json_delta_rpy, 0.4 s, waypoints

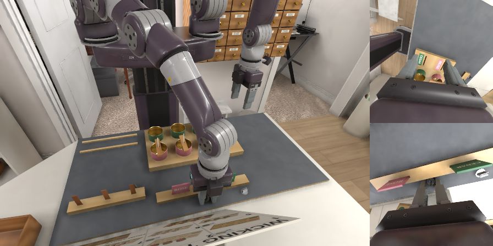R 536 58 28, 0 0 -100, 6 100 0, 23. L 270 270 154, -1 -1 -100, 99 15 -1, 64. Base. Camera 796 -77 513, -76 20 -62, 24 97 1

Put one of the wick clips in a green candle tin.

{"right": {"position": {"x": 0.4, "y": -0.2, "z": 0.7}, "rotation": {"roll": 0.4, "pitch": 0.2, "yaw": 0.0}, "grip": 0.06}, "left": {"position": {"x": 0.1, "y": 0.1, "z": -0.1}}, "base": {"forward": 0.1, "left": 0.0, "turn_left": 0.0}}
